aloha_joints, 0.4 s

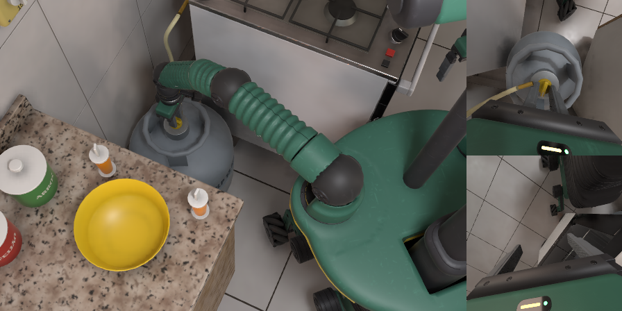R joints 11 14 -17 141 9 26 -38, 302 -323 762, 0 0 -100, -2 100 0, 110. L joints 24 84 -4 53 5 43 17, 556 437 523, 0 0 -100, -71 71 0, 25. Torso joints 492. Base. Camera -261 545 2121, 37 -13 -92, -35 -94 -1
[0.419, 1.468, -0.065, 0.924, 0.089, 0.751, 0.291, 0.22, 0.199, 0.240, -0.304, 2.460, 0.165, 0.460, -0.660, 1.00, 0.492, 0.000, 0.000, 0.000]

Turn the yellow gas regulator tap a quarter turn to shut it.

[0.409, 1.196, -0.066, 1.226, 0.090, 0.718, 0.281, 0.70, 0.199, 0.239, -0.304, 2.460, 0.165, 0.460, -0.661, 1.00, 0.492, 0.000, 0.000, 0.000]
